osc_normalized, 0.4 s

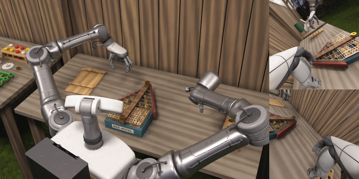R 617 -129 173, 0 0 -100, 85 53 0, 60, tips 12 13 134, 26 89 136, 7 89 135, -11 43 71. L 622 363 189, 0 0 -100, -36 93 0, 60, tips 12 -13 134, 26 -89 135, 7 -89 136, -11 -44 71. Base. Camera -511 -678 1188, 61 52 -60, 62 -79 -4

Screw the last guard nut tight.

[0.000, 0.000, 0.000, 0.000, 0.000, 0.000, -0.15, 0.000, 0.000, 0.000, 0.000, 0.000, 0.000, 0.000, 0.000, 0.000, 0.000, 0.000, 0.000, -0.023, 0.034, -0.087, -0.002, 0.003, 0.077, -0.15, 0.000, 0.000, 0.000, 0.000, 0.000, 0.000, 0.000, 0.000, 0.000, 0.000, 0.000, 0.000, 0.000, 0.000, 0.000]
